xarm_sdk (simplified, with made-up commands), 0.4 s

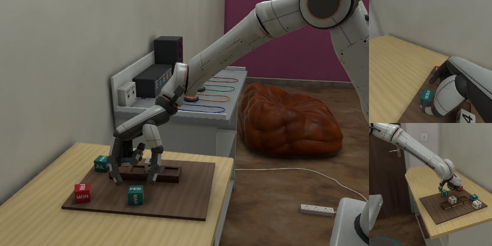R 658 112 76, -23 44 -87, 89 46 0, 37, tips 21 26 177, 21 107 178, 9 61 105, -14 57 94, -31 56 85. Camera 165 786 562, 43 -82 -38, -89 -45 -2
arm.set_servo_cartesian([657.9, 112.0, 75.7, 179.9, -30.0, 117.6])
arm.set_gripper_position(232)
arm.move_thumb(21.2, 25.6, 176.7)
arm.move_index(21.3, 107.0, 178.3)
arm.move_middle(9.3, 61.3, 105.1)
arm.move_ring(-14.3, 56.9, 93.8)
arm.move_little(-30.6, 55.8, 84.5)

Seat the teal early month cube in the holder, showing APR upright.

arm.set_servo_cartesian([658.6, 111.7, 43.0, 179.9, -30.0, 117.6])
arm.set_gripper_position(152)
arm.move_thumb(21.3, 34.9, 176.8)
arm.move_index(21.4, 96.6, 178.3)
arm.move_middle(9.3, 61.3, 105.2)
arm.move_ring(-14.4, 56.9, 93.8)
arm.move_little(-30.3, 55.8, 84.6)
